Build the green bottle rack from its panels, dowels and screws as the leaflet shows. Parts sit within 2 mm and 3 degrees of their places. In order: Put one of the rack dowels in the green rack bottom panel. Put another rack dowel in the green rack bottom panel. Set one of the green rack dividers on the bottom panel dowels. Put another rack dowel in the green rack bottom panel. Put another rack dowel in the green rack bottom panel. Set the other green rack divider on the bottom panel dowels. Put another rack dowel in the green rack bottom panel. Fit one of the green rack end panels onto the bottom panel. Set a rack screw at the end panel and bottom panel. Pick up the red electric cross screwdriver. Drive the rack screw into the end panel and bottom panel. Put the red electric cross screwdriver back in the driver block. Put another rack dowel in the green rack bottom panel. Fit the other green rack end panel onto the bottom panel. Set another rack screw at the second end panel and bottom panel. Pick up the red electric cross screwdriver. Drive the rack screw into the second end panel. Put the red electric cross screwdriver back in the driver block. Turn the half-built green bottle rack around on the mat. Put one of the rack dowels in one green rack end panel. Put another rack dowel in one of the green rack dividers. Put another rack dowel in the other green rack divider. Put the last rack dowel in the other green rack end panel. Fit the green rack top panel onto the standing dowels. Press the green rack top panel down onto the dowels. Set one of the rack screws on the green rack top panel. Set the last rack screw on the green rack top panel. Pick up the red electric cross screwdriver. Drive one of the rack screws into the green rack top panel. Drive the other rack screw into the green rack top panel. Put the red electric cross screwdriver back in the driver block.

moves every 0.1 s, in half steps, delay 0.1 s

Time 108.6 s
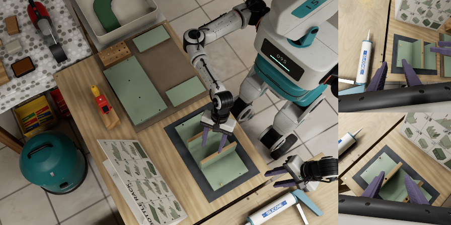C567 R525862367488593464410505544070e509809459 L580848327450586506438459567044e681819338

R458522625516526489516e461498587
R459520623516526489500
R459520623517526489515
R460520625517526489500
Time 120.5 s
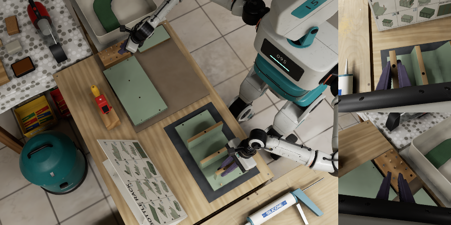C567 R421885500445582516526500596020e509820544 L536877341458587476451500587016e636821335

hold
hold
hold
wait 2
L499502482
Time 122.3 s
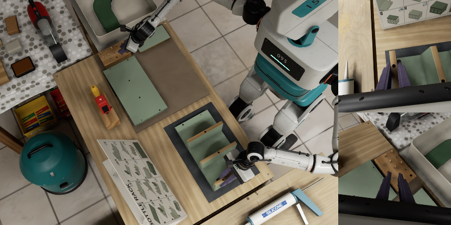C567 R421885500444582515526500596020e509820544 L535884332458588476451500587016e637825335

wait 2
L496528499
L495538497501500498500
L495542497
L495546497
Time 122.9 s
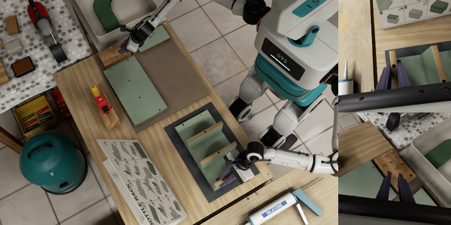C567 R421884501444582515526500596020e509820544 L535885332459588476451500587016e637825335

L495546497
hold
hold
L493550496
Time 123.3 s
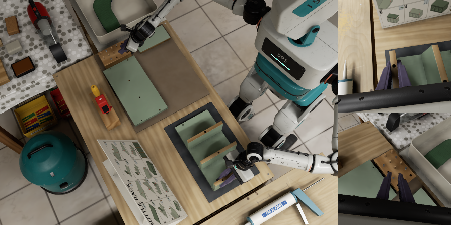C567 R421884501444582515526500596020e509820544 L535886332459588476451500587016e637826335

L493556496503500497500
L493554496
hold
hold
L495528497501500498500
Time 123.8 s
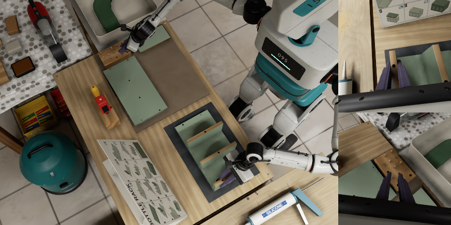C567 R421884501444581515526500596020e509820544 L535887332459588476451500587016e636826336

L500506500500500500514
L500502500
hold
hold
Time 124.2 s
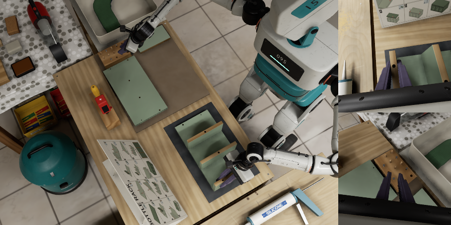C567 R420885500444582516526500596020e509820544 L535887332458588476451500587028e637826335

L500500500
hold
hold
R494518502
R488534503
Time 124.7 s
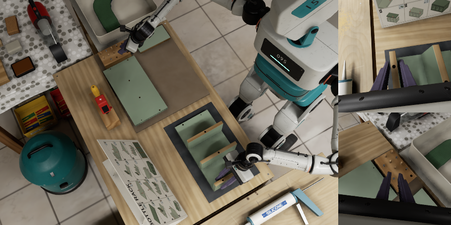C567 R421885500444582515526500596020e509820544 L535887332459588476451500587030e637826335

R488540501
R494532500
R498518501
R501506502
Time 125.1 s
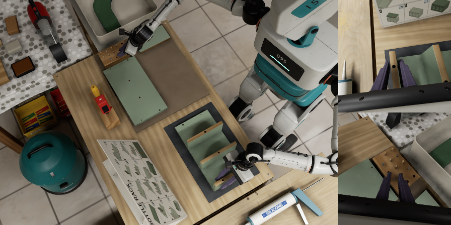C567 R418892501445582516526500596020e508821542 L535887332459588476451500587030e637826335

hold
R500500500499500498480
R500500500
hold
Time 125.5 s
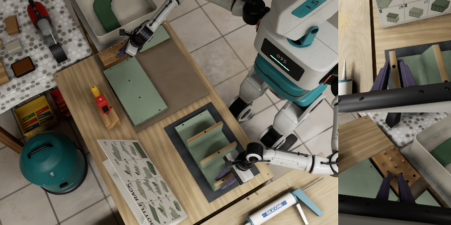C567 R419893501445582515526500596020e508821542 L535887332459588476451500587030e637826335

hold
hold
hold
hold
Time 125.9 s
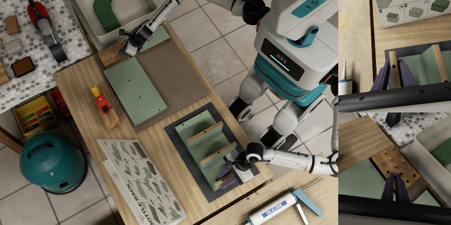C567 R419893501445582515526500596006e508821542 L535887332459588476451500587030e637826335

hold
L500478500
L500456500
L500434500
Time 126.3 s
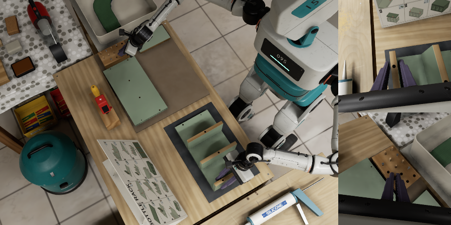C567 R419893501445582515526500596006e508821542 L535886332459588477451500587030e637826335

L499428504499500502506
L494442523486500523500
L490464545475500543510
L491480555472500552500
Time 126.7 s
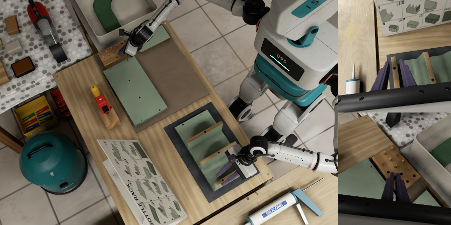C567 R418893501445582515526500596006e508821542 L534871334453584473451501587030e639821335

L490484557470500555514
L490488559470500553500
L490488559470502553500
L492494559472502552500e492578521
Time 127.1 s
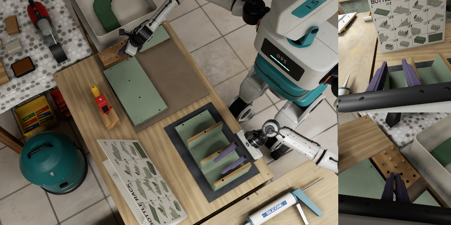C567 R419893501445582515526500596006e508821542 L533868346426551457450501587044e646831335

L494504556472500552500e483584528
L496510549474500545500
L499516538481500533500
L501514523488500522500
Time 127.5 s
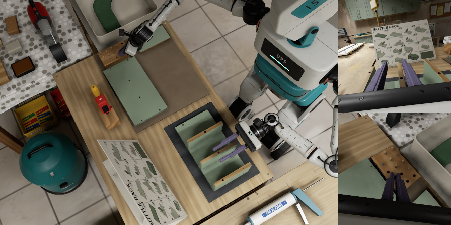C567 R419893501445582515526500596006e508822542 L531868359414511451451500587044e643849340

L501508510
hold
hold
L499516498
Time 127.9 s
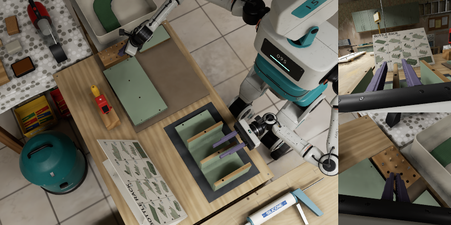C567 R418893501445582515526500596006e508822542 L531870362413500451451500587044e642854343

L498532499
L498548501
L498554501
L500558500500502500500
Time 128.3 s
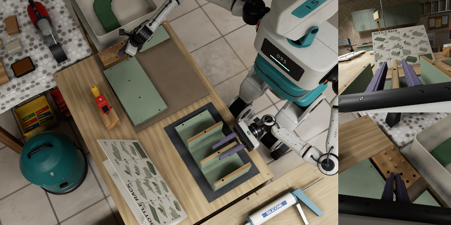C567 R419893501445582515526500596006e508822542 L531877362413500451451500587044e642857345

L500556500
L500548500
L500534500
L500518500e493502504
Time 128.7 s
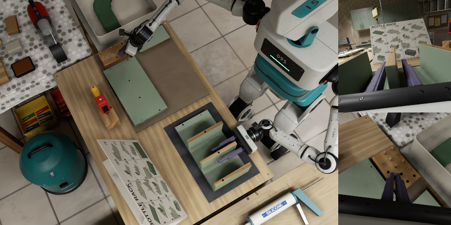C567 R419893501445582515526500596006e508822542 L531888362413500451451500587044e642862348

L500506500
hold
L499500498500500500460
L500500500500500500460
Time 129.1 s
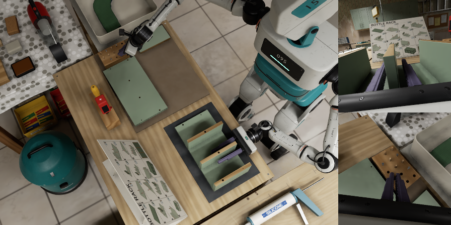C567 R418893501445582515526500596006e508821542 L531891362413500451451500587044e641862348

L500500500500500500460
L500500500500500500469
hold
hold
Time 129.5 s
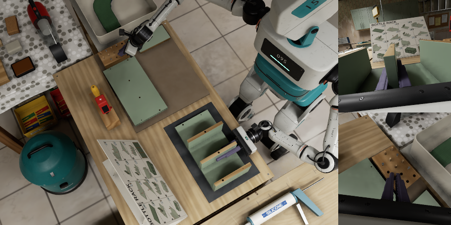C567 R419893501445582515526500596006e508821542 L531891362413500451451500587016e641862348

hold
hold
hold
R500478500 L499478502501500498500
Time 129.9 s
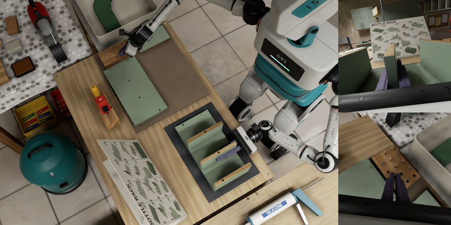C567 R419893501445582515526500596006e508821542 L531891362413500451451500587016e641862348

R500454500 L499456502505500494500
R502438499 L497436503517500480500
R502436501 L496434507531498470500
R521442487501494502500 L497438518540494465500
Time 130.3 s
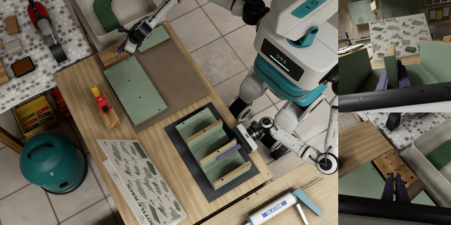C567 R419884501445582515526500596006e509820543 L531885362414512451450500587016e642857345

R554456469500486500500 L498448521542492465500
R577462456500482500500 L501456523546490464500
R597468446500476500500 L501464525551482462500
R610470436500472500500 L500466529554478463500
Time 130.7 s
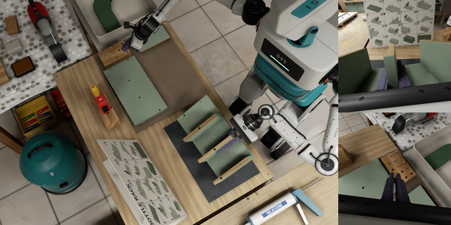C567 R429874495443582510518500598006e512818548 L531876366428554457444490582016e632846341

R616474434499472498500 L501472531547480469500
R617472432499472498500 L501478523537484478500
R617472432499470498500 L501486512520490490500
R616474432499470498500
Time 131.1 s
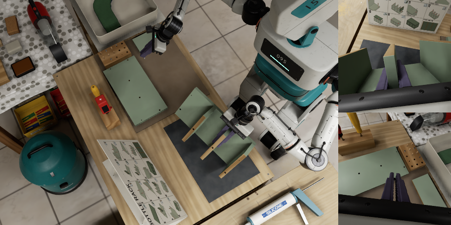C567 R453867481442581498497500600006e516817553 L532871372452583472429481567016e619839345

R610474436499472498500
R600478443499476498500
R577484456499482498500
R550490473501488498500e487490483 Le502500499
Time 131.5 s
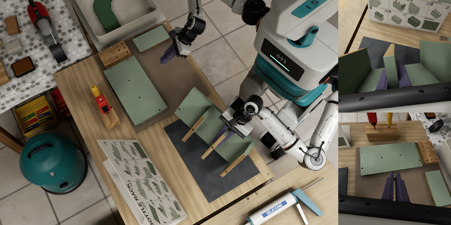C567 R477861467443581486476500597006e515817551 L532871372453584473427481566016e618838345

R523496487
R507498496499498498500
hold
hold
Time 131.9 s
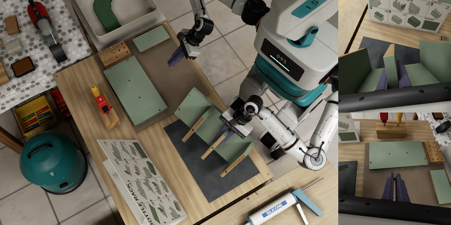C567 R483860463445582484471500596006e513815549 L532871372453584473427481566016e618839345

R500500500 L500488508515480500500
L500486515527460500500
L497482524534446502500e468496518
L499484525538438501500e475468505
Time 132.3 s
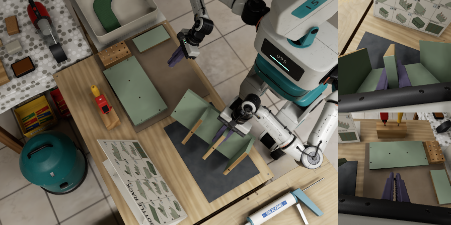C567 R483860463445582483471500596006e513815549 L532870373458587474418476552016e614839347

L497482524539434505500e481452499
L496484522536432508500e489454497
L496488522533430511500e494480500
L496490520529428514500e498486499
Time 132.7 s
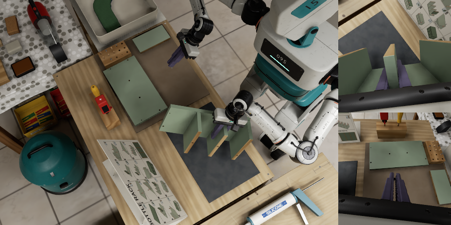C567 R483860463445582483471500596006e513815549 L531868378469593480405468498016e608831349

L496492520528428517500e496492501
L495490518526428517500e493506506
L493494519525430520500e497502503
L493498519523430522500e502504499
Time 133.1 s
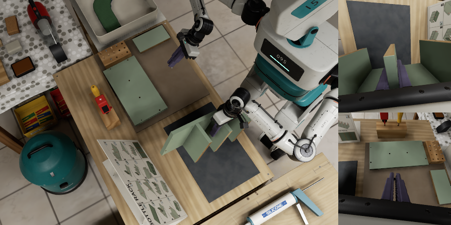C567 R483860463445582483471500596006e513816549 L530868382470594483426466442016e606830351

L493500519523430527500e501522504
L491502519522432531500e504536505
L487506520519436536500e503542510
L485512521517438543500e507548510
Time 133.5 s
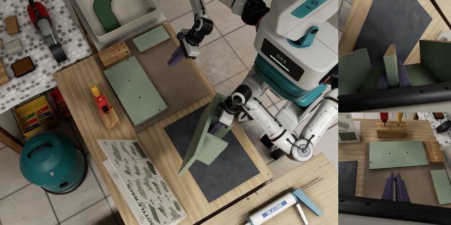C567 R483860463445582483471500596006e513816549 L528869386462591481475470408016e606834352

L485516519513446552500e515556510
R504500499 L482518518507454560500e522574517
R517500487500504500500 L480520518499466567500
R534498473500510500500 L480520518492476571500
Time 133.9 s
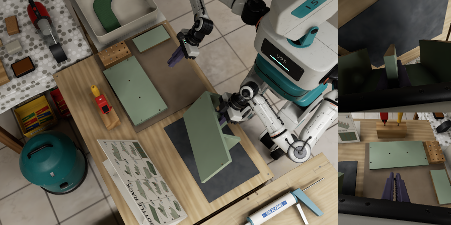C567 R483860463445582483471500596006e513816549 L524875390441574469526481405016e608848355

R554500457500516500500 L483520513488486572500
R571502443500522500500e437478373 L486522510483490570500
R582502432500526500500e443456337 L488528510480494566500
R590500425500526500500e467428318 L491536513478498561500
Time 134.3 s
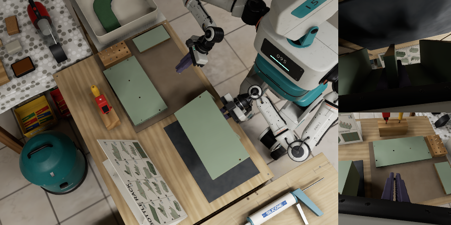C567 R494860454444582490482500598006e502813530 L520881393417531454547495412016e616864361

R594500424500528500500e497408315 L497538511484500538500
R595500426499528498500e533400323 L500532506492500515500
R592500429499526498500e556406346 L498514501
R586502433499524498500e571420368
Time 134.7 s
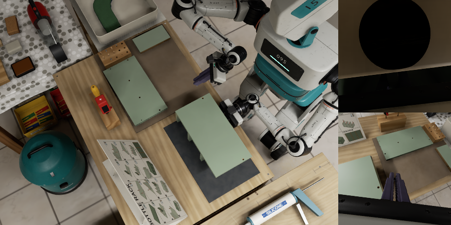C567 R514860438442581502503499600006e501794490 L519891396413500451549502413016e619873368

R568502447498520499500e566440405 L501498498
R546502464498512499500e550458443
R524500482499506498500e528478475
R508500493e508494493
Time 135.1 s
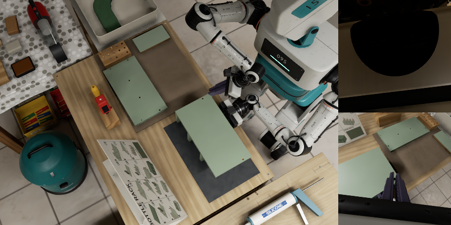C567 R529861427443581511518500598006e515780467 L519891396413500451549500413016e619873369

hold
hold
hold
R476506505
